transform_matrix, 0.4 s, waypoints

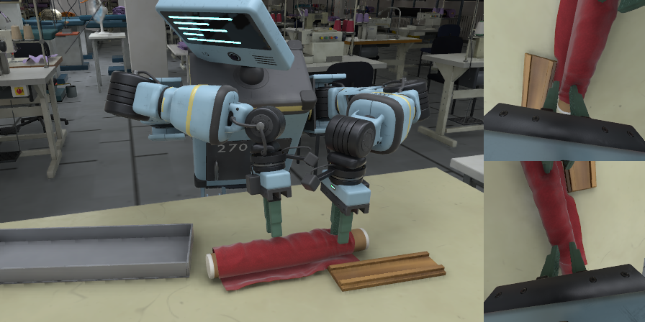R 602 -25 80, 24 5 -97, 96 10 24, 20. L 614 108 64, 0 0 -100, -99 -12 0, 20. Base. Camera 1289 -184 509, -92 13 -37, 14 99 0
right matrix: -0.114 0.964 0.238 0.602 0.993 0.104 0.054 -0.025 0.027 0.243 -0.970 0.080; gripper: 0.020
left matrix: 0.118 -0.993 -0.001 0.614 -0.993 -0.118 -0.005 0.108 0.004 0.001 -1.000 0.064; gripper: 0.020
base: 0.000 0.000 0.000

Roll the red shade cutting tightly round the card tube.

right matrix: -0.119 0.927 0.354 0.592 0.992 0.101 0.069 0.012 0.029 0.360 -0.933 0.080
left matrix: 0.118 -0.993 -0.001 0.627 -0.993 -0.118 -0.005 0.109 0.005 0.002 -1.000 0.062
